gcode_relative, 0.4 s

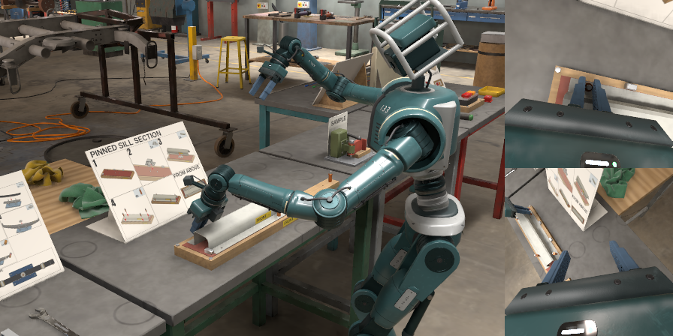R 556 -194 352, 50 38 -78, 60 -80 -1, 74. L 639 327 68, 44 -24 -87, -45 -89 1, 14. Base. Camera 178 1793 816, 19 -92 -35, -98 -20 -1

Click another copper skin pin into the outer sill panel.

T2 G91 G1 X0.5 Y0.0 Z7.7 A0.0 B0.0 C0.0 S0.4
